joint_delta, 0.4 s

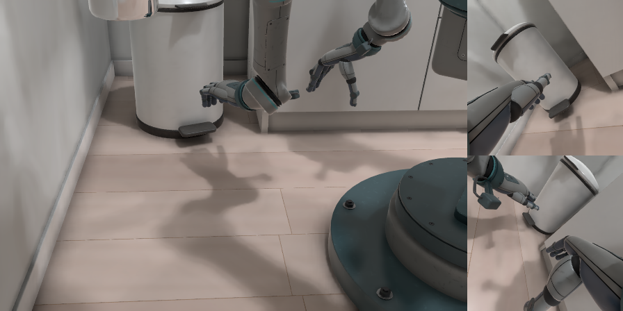R joints 128 3 5 138 -2 56 -21, 392 -185 182, 0 0 -100, 99 -11 0, 93, tips 15 -10 122, 21 103 119, 4 105 123, -13 105 119, -28 101 98. L joints 100 -10 17 88 -19 56 -31, 586 -36 131, 39 -17 -91, -82 38 -42, 0, tips 65 -96 79, 23 -88 110, 5 -93 116, -14 -87 111, -33 -77 96. Torso joints 201. Camera -19 877 660, 47 -73 -50, -84 -55 2

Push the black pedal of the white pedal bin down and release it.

R514500500507505493501500 L511500502510503499500500i500500500m500500500r500500500l500500500 T458
